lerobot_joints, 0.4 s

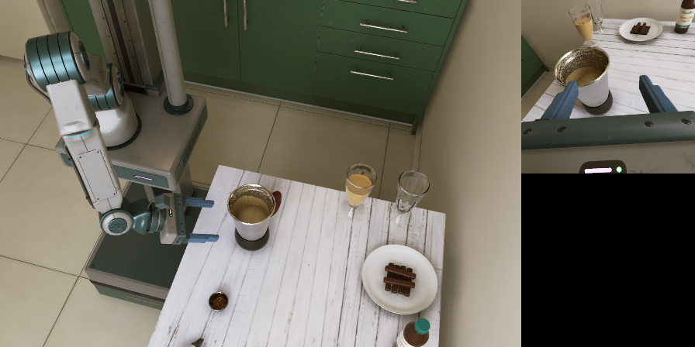R joints -26 33 6 128 84 63 25, 302 377 220, -41 81 -42, 91 42 -7, 81. Torso joints 546. Camera 862 646 1259, -57 -15 -81, -26 97 0
{"j1.pos": -25.6, "j2.pos": 33.4, "j3.pos": 5.6, "j4.pos": 128.4, "j5.pos": 84.2, "j6.pos": 62.7, "j7.pos": 24.9, "grip.pos": 74, "t1.pos": 546.2}

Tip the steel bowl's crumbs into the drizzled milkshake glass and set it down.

{"j1.pos": -24.8, "j2.pos": 41.1, "j3.pos": 4.1, "j4.pos": 128.2, "j5.pos": 101.6, "j6.pos": 53.5, "j7.pos": 14.1, "grip.pos": 74, "t1.pos": 546.1}
